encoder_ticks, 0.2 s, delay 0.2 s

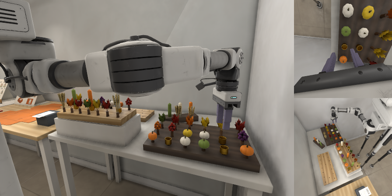R joints 84 92 -89 77 -87 92 -131, 665 -425 161, -1 2 -100, 82 57 0, 46. Torso joints 676. Base. Camera 117 -538 382, 74 63 -23, 64 -77 -5
3004,3100,1037,2929,1060,3096,552,46,676,0,0,2048

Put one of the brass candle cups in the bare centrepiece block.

2992,3052,995,2909,1017,3040,581,46,676,0,0,2048
